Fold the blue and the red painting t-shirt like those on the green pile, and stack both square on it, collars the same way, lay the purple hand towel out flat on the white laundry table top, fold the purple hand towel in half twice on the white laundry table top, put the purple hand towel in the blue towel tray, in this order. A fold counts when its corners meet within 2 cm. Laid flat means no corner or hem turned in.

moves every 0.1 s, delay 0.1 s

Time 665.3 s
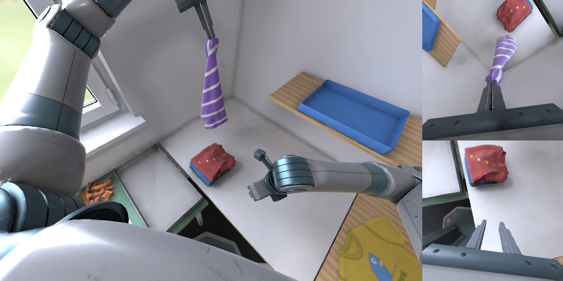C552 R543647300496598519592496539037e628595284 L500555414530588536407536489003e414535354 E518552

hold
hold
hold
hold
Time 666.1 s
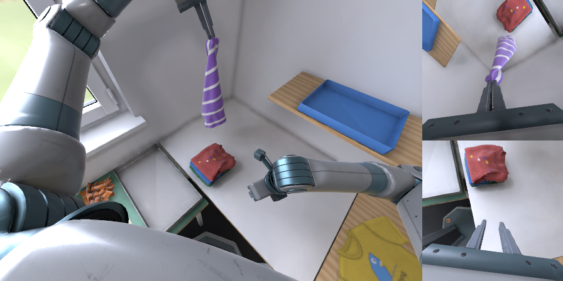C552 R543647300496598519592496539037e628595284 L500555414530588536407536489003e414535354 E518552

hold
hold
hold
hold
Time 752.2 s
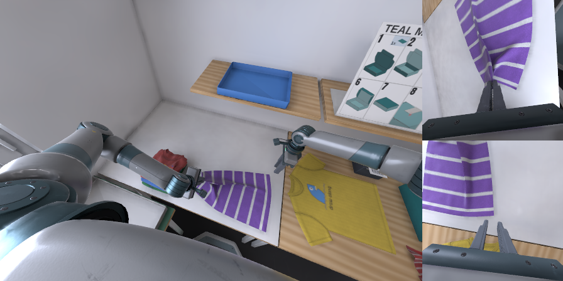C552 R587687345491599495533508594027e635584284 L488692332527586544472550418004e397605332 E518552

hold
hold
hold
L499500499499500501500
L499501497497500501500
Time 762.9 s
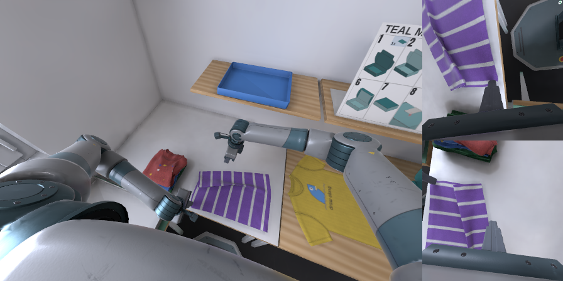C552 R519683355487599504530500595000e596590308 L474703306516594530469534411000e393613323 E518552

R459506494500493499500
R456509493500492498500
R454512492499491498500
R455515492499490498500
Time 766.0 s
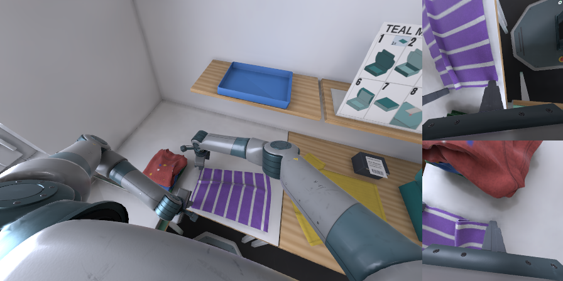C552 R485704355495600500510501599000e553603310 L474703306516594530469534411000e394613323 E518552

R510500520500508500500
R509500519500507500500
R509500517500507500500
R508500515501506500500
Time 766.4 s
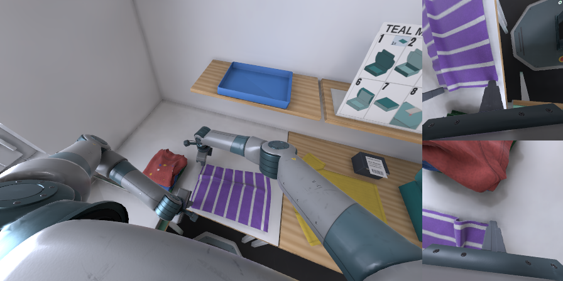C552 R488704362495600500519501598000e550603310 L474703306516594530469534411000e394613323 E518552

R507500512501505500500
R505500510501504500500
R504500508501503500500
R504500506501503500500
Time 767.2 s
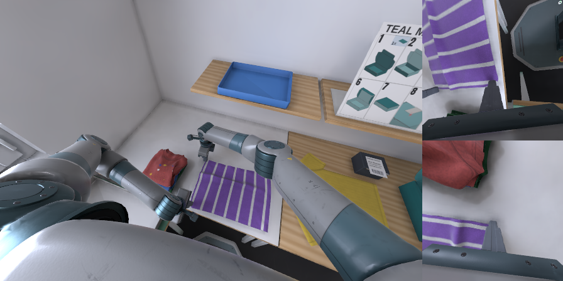C552 R491704369495600501528500596000e547602310 L474703306516594530469534411000e394613323 E518552

R501500500
R501499501
R502499503
R502500505
R503500507
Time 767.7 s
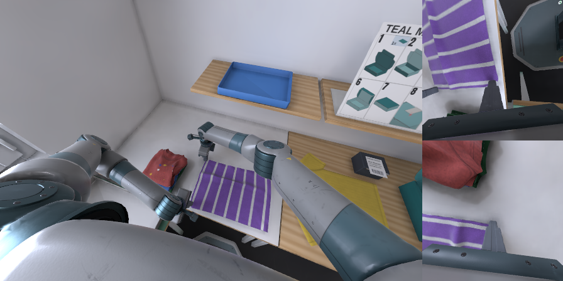C552 R492704370495600502528500596000e547602309 L474703306516594530469534411000e394613323 E518552

R503500508
R503500508
R503500506
hold
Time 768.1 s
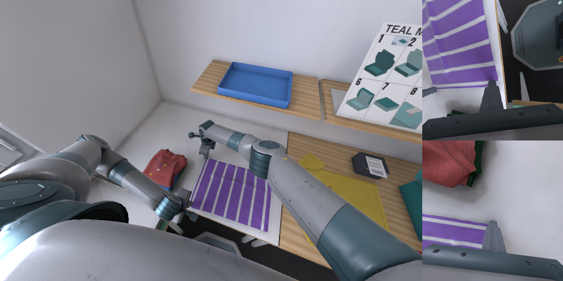C552 R492704373495600501528500596000e543602309 L474703306516594530469534411000e394613323 E518552

hold
hold
hold
R501494499 L500496498
R501489499 L500492498
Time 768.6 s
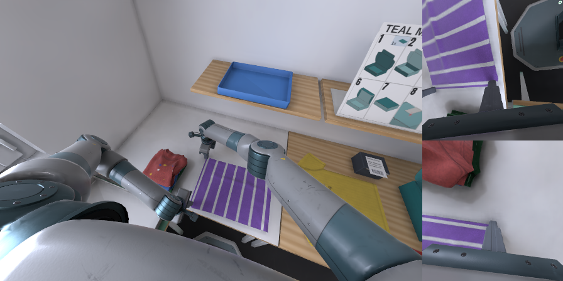C552 R492704373495600501528500596000e541601309 L474703306516594531469534411000e394613323 E518552

R502484498 L501488499499499500500
R502482497500501500500 L502486499
R504481496 L501485500499498500500
R504481496 L501485499499499501500
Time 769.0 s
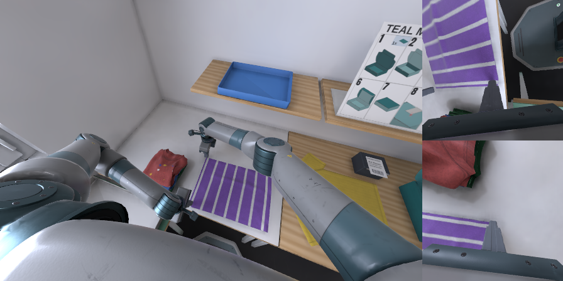C552 R493699373495600502528500596000e546600310 L474700305516594530470533411000e393612323 E518552

R505482496 L501485500498498501500
R507484496500501500510 L501486501498499501510
R510486494500501500507 L501486502498499501507
R513487493500500500508 L502487505497499501506
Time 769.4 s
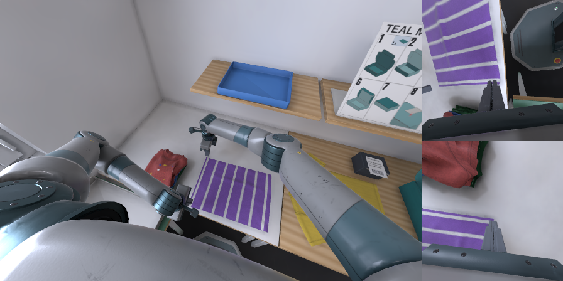C552 R494694372495600502529500596011e552597312 L475695306514595528471531409007e393610325 E518552

R518487491 L504486509497499501500e502484513
R523487490499500500503 L505486514496500501504
R529487487e538492501 L507485520496500501500
R535488485499500500503e544491500 L508486525496500501500
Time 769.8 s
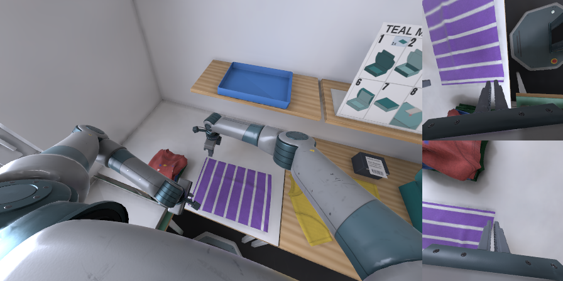C552 R501690370495600502529499596008e562596313 L476691309513596524472527408009e393606328 E518552

R542488483 L509486530496500501500
R547489481500500500503 L510487535496500502506
R551490479 L511489538495500502500
R552492479 L511491538495500502500
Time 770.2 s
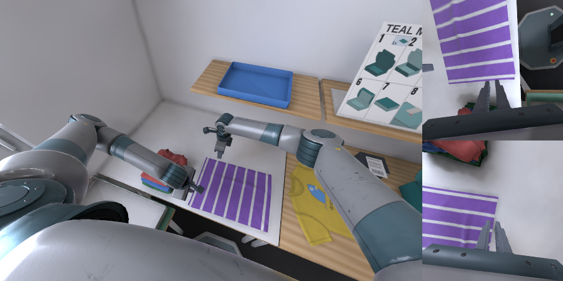C552 R514686365495600502529499596014e578593313 L478686320512597519471522407015e394598334 E518552

R552494479 L511494537495500501500
R550496480499500500505e546494485 L510497536496500501504e509480514
R548498480e543493484 L510498535496500501500
R546499481 L510499534496500502500
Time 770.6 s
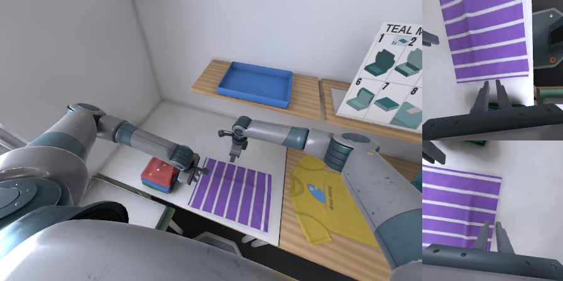C552 R531684358495600502529499596019e597591308 L481685333510599514471516406019e396591339 E518552

R544500482 L510499532496500502500
R543499483500500500503 L509500532496500501503
R541500483 L508500531496500501500
R540500483 L508501529496500501500
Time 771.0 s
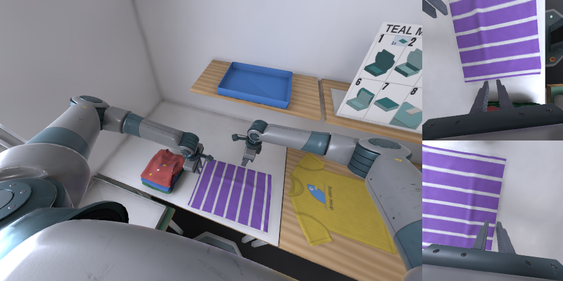C552 R546685353495600502529499596022e610589302 L484685344508599509470511405022e400587343 E518552

R537501484 L508501527497500501500
R535502486499500500503 L508501526497500501503
R532502487e521496485 L507502524497500501500
R530503488e519496486 L506502522497500501500
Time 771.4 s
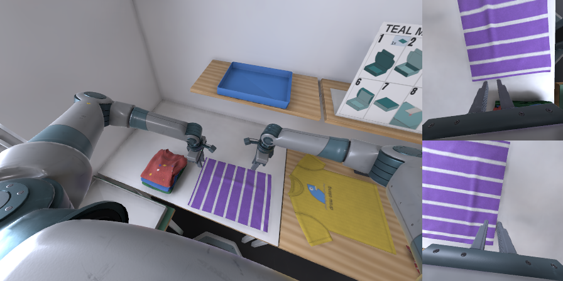C552 R558685348495600502529500596025e621589295 L487686354507600504470506405025e403585345 E518552

R527503489 L505502520
R523503490 L505502518498500501500
R521502491 L505502515
R519502492500500500503 L504502514499500501503
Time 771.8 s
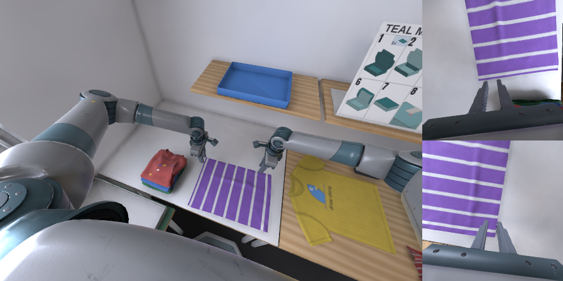C552 R567686345495600501529500596025e627587290 L488687361506600501470503405025e407584347 E518552

R517502493 L503502512499500500500
R515502493 L503502511499500500500
R513502494 L503502510499500500500
R511502494 L502501508
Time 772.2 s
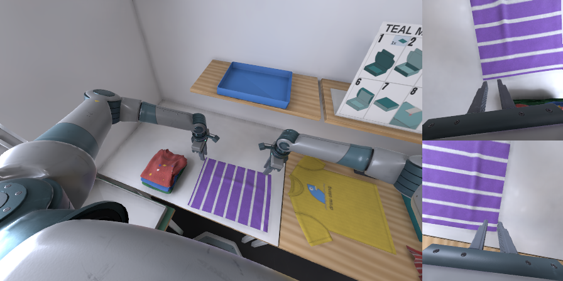C552 R573687343495600501529500596028e631587286 L489688365506600499470501405028e410584348 E518552

R508501496 L501501505
hold
hold
hold
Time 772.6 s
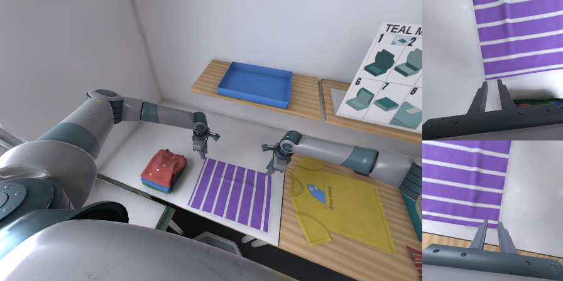C552 R575688342495600501529500596028e633587284 L490688367506600499470500405028e411585348 E518552

hold
hold
hold
R499500499
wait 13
R501502498 L501502499500500501500
R503505497 L503505499
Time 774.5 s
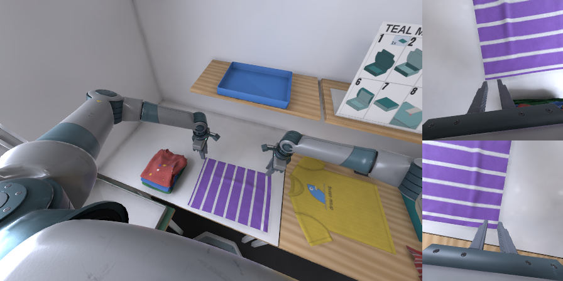C552 R575688342495600501529500596028e633587284 L490689367506600499470501405028e411585348 E518552

R506511495500499499500 L505511499
R508516495 L506516499500501501500e516508502
R509521495 L507521498500501501500
R509524496500499499500 L506523498500501502500
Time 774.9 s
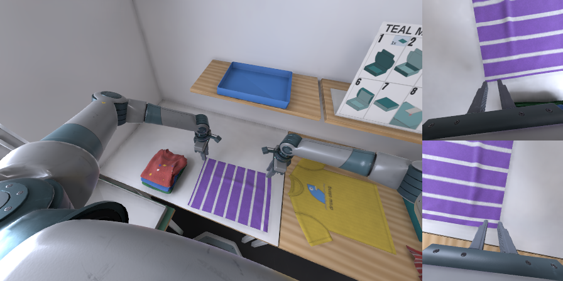C552 R577692341496600501528500596028e633589284 L491693367504600498470500405028e414587349 E518552

R507524496 L505523498
R505522497e493510501 L504522498
R503518498 L502517498
R501513498 L501512498
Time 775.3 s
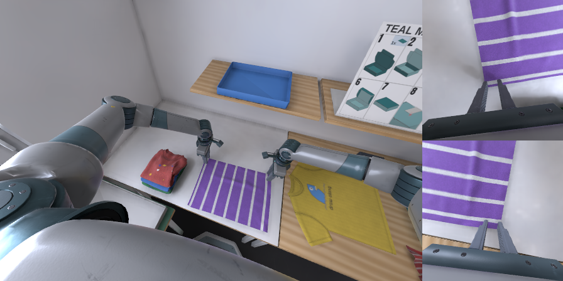C552 R579701340496600501527500596028e631593282 L493701367502600498469499405028e419591348 E518552

R500508498 L500507498
hold
hold
R500499500501500500497 L500499500500500500497
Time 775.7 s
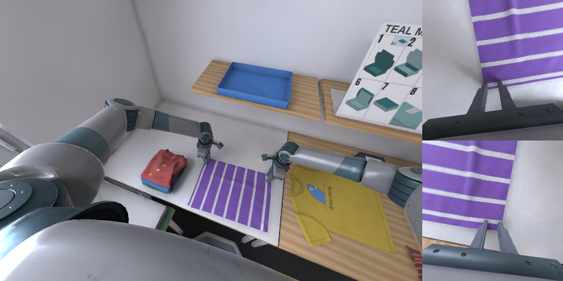C552 R580704340496600501527500596028e630595282 L493704366503600498469499405028e421593348 E518552

L500499499500500500496
hold
R500499499 L500499499501500500503
hold
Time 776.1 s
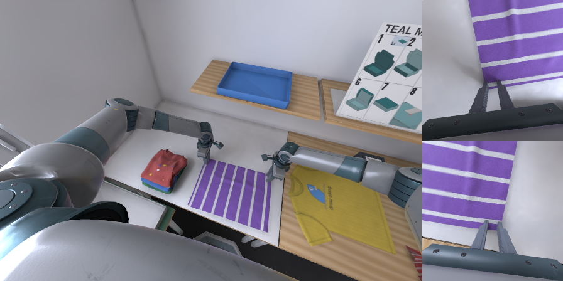C552 R580704340496600501527500596025e630595282 L493704366503600498469499405024e421593348 E518552

hold
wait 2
R500500499 L499501499
R500502499 L499502499
R500503499 L500503499
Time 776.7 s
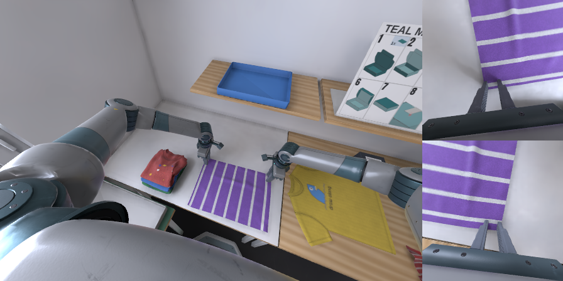C552 R580704340496600502527500596025e631595282 L493704366503600499469500405027e421593348 E518552

R499503499500500500495 L500503499500500500495
R499503498
R499503497500500500495 L499502498500500500493
L499502497
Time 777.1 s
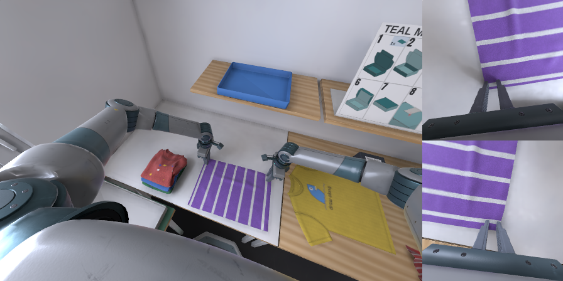C552 R580704340496600502528499596021e630595283 L494704367503600499469500405023e421594348 E518552

R499502496500500500494 L498502496500500500493
R498502495 L498502495
R498503495499500500496 L498502495499500500496
R498503494 L498503495
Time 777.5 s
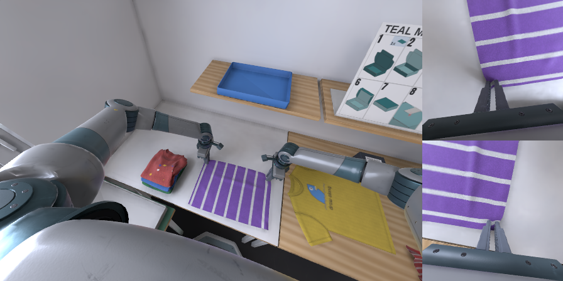C552 R579704340497600502528499596011e631595282 L493704366503600499469500405011e420594348 E518552

L498503495499500500495
R499503494 L498502495
R499503494 L498502495
hold
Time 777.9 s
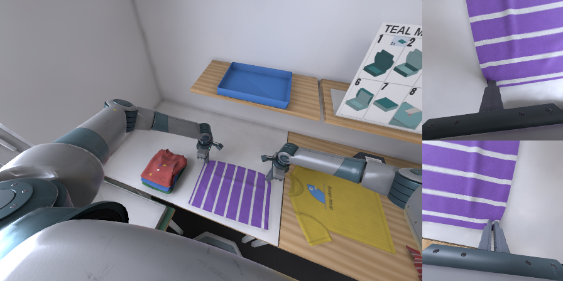C552 R579704339497600501528500596007e631595282 L493704366503600499469500405000e420594348 E518552

hold
L499503497
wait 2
L499497498500500500512
L499494498500500499516
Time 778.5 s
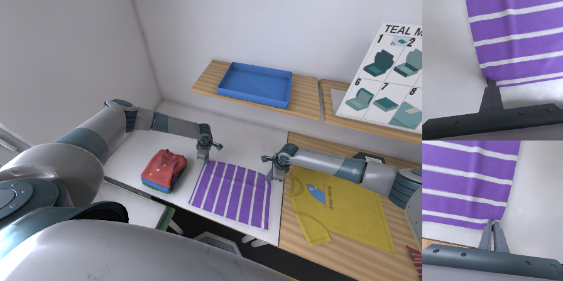C552 R579704339497600501528500596007e631595282 L493704365503600499469500405000e420594348 E518552

L499491498
L500488499499500497515
L501488499499500496500
L500490499499500496507
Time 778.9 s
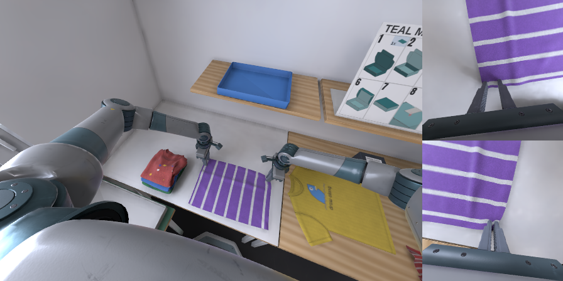C552 R579704338497600501528500596007e631595282 L493702365504600499469500405031e418593347 E518552

L500493499499500496500
hold
L501498499499500498500
hold
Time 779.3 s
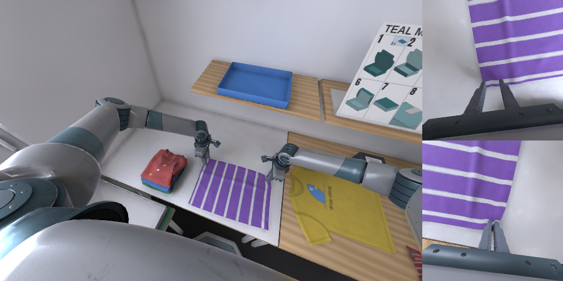C552 R579704338497600501528500596007e631595282 L493699365509600497469500405038e415591347 E518552

hold
hold
L500503499500500501500
L500507499501501503500
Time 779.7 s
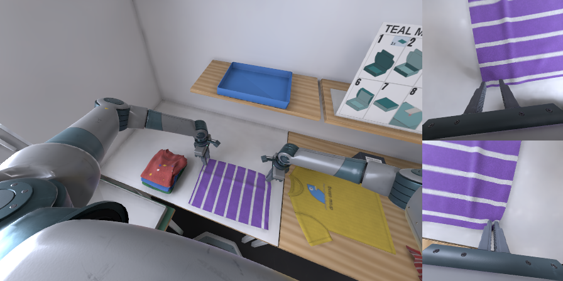C552 R579704338497600501528500596007e631595282 L493699365510599497469500405038e414591347 E518552

L501511498501501504500
L502511499502501504500
L502508499
hold
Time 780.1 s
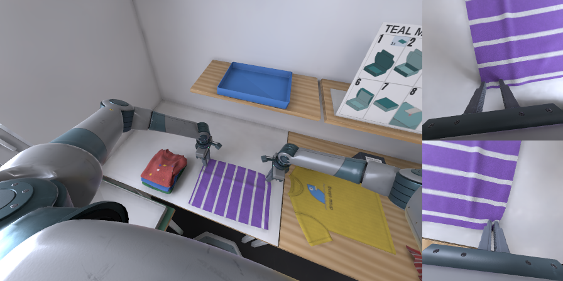C552 R579704338497600501528500596007e631595282 L493703364506600498468500405038e417593347 E518552

L500501499
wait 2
L500500499
L500501499
L500502499
L500502499
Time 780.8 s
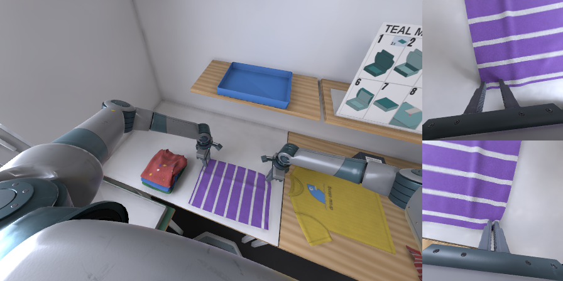C552 R579704338497600501528500596007e631595282 L493704365505600498468500405038e418594347 E518552

L500502498500500500495
hold
L499502497500500500493
L499503497
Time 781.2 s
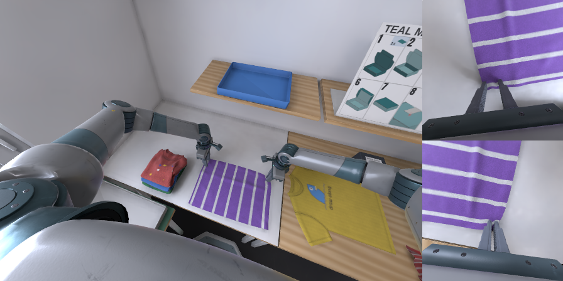C552 R579704338497600501528500596007e631595282 L493704365505600498468500405033e418594347 E518552

L499503497500500500494
L499502496
L499502496500500500495
L498503495
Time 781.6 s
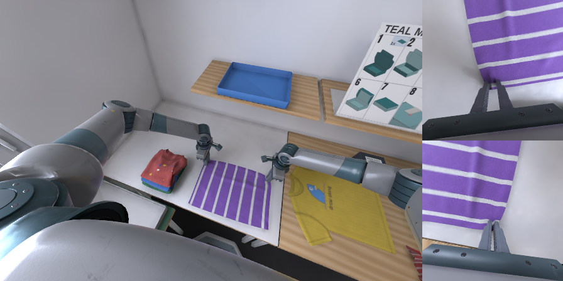C552 R579704339497600501528500596007e631595282 L493704364505600499468500405021e418594347 E518552

L498503496499500500494
hold
L499503496499500500497
L498502495
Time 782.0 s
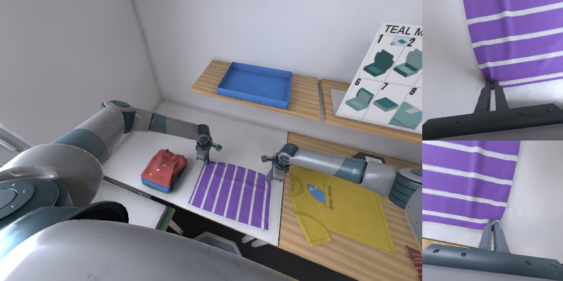C552 R579704339497600501528500596007e631595282 L493704364505600498468500405011e418594347 E518552

hold
L498503495
hold
hold
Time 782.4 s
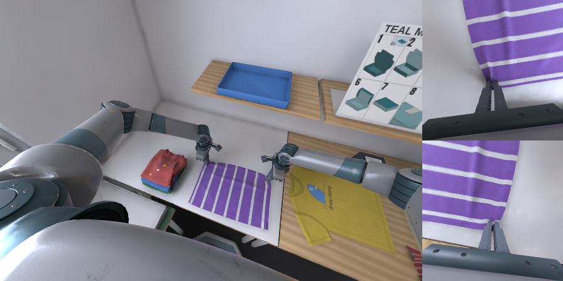C552 R579704338497600501528500596007e631595282 L493704363506600498468500405008e417594347 E518552

hold
hold
R500497496501501500500 L499497497501500500500
R500492496 L498492496
R500488495502501500500 L498488496502499500500
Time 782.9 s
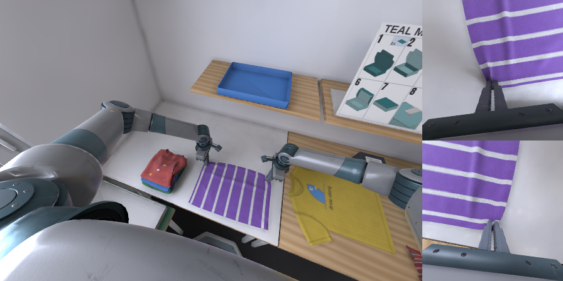C552 R579704338497600502528499596007e631595282 L493704363506600498468500405008e417594347 E518552

R499485496502501500500 L498486497502499500495
R499485495503501500500 L498485496503499500500
R499485495503502500495 L499485496503499499500
R500485494504501499500 L499485495504499499500
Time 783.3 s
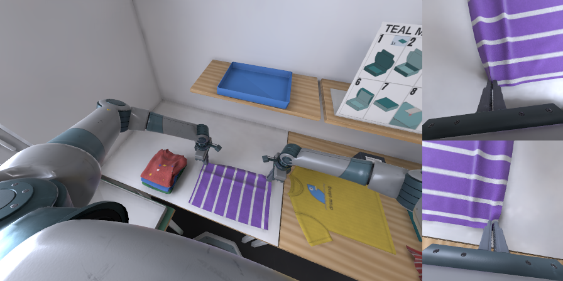C552 R579700337497600504529497596006e634593280 L492700361506600501469502405004e415592346 E518552

R499484493504501499500 L498484494505499499500
R498482490505500498500 L497482491506500498500
R497480487506500498500 L496480489507500498500
R495479483507500498500 L495479485508500497500
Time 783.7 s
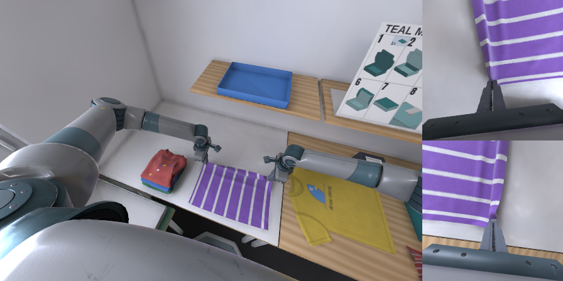C552 R578695335498600509530492595003e637591277 L492695360507600506470508405004e411590346 E518552

R495478480508500498500 L495479482509500497500
R495479478509500497500 L494481479510500497500
R494481477510500497500 L494484479510500497500
R493485476510500496500 L494487479511500497500
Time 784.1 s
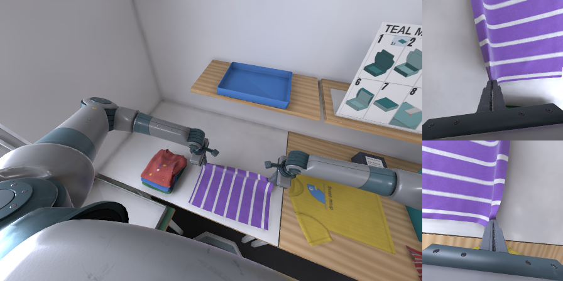C552 R577688329500598518530483594003e642590272 L490688355510598516471518406004e405589344 E518552

R494488477511500496500e506506486 L494490480512500497500e488507491
R493490477512500496500e504509485 L494492479513500496500e489510490
R493490476513500496500e503513484 L493492479513500496500e489513488
R493492475514500495500e501517482 L493493478513500496500e489517487
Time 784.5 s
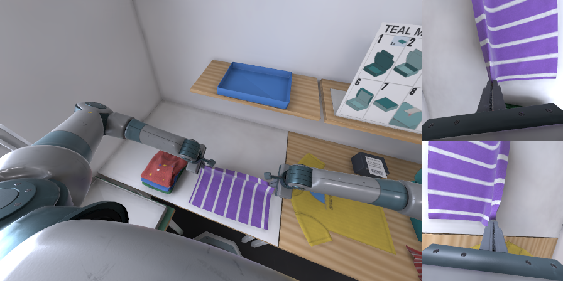C552 R575683322504595530528470591003e644591266 L488685348514595529471531410004e400592341 E518552

R493492475515500495500 L494493479514500496500e490519486
R493493476515500495500 L494495479514500495500
R493495476515500495500 L494497479515500495500
R493498476515501495500 L494498479515500495500
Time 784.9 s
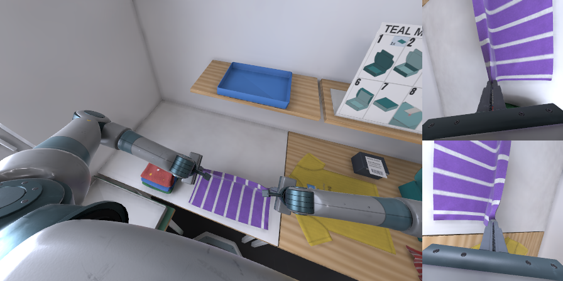C552 R573681314509589545526454585003e645598260 L486683341518589543473546415004e397598336 E518552

R493501476515501495500 L494500480515500496500
R492504477514500495500 L494503480514500496500
R493506479514500495500 L494506481514500496500
R493508480514500496500e488526483 L494508481513500496500
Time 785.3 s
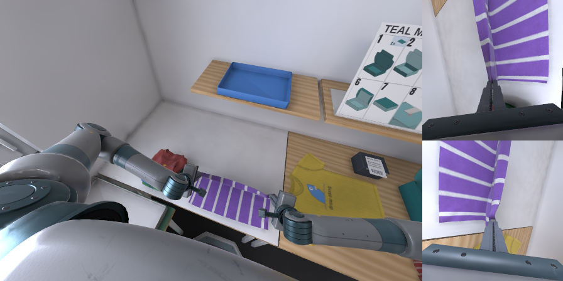C552 R571681306514579559524439576003e642607253 L484683335523579556476561424004e395606330 E518552

R494510480513500496500 L494509482513500496500
R494511481513500496500 L495509482512500496500
R495512481512500496500 L495510482512500496500e502522481
R494513481511500496500 L495511482511500496500e503520482
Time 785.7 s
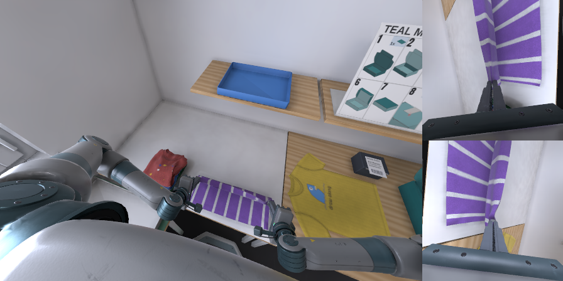C552 R568684300517569571521427566003e638616248 L483686329526569567479572434004e394615322 E518552

R494514482510500497500 L495512483510500497500e503519483
R494515483509500497500 L495513484509500497500e503519483
R495516484508500498500e488519481 L495514484509500497500e503518483
R496516486507500498500e489518475 L495514486508500497500
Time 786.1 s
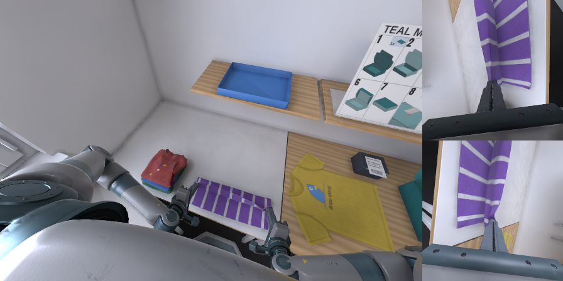C552 R567689294519559578518419556003e634623242 L481690324529560575482580443004e395622317 E518552

R496515487506500498500e490516477 L495513487507500498500
R497514489505500498500 L496512489506500498500
R497513490505500498500 L497512490505500499500
R498511492504500498500 L497511492505500499500
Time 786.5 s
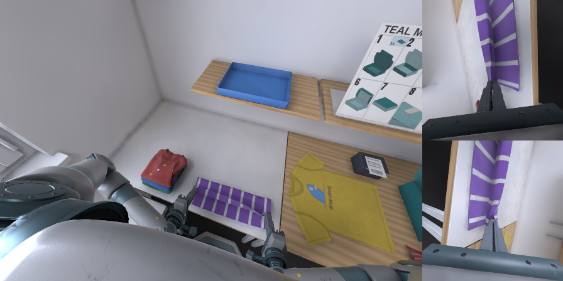C552 R565694290521552583516415550003e630629235 L480694319530553579484585450004e396627312 E518552

R498510492503500499500 L498510493504500499500
R498509493503500499500 L498509494503500499500
R498509494 L498508494503500499500e499507489
R498506496502500499500 L498505496e497505491
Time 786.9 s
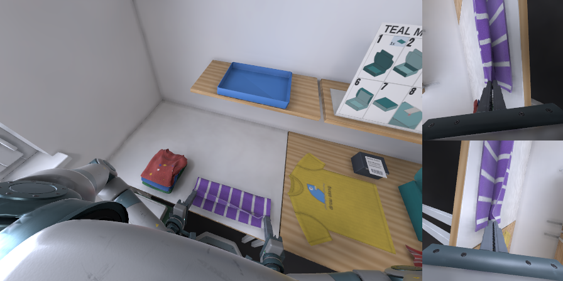C552 R565698288521549585514413546003e628632233 L479698317531548582485587454004e397630308 E518552

hold
hold
R500499499
hold
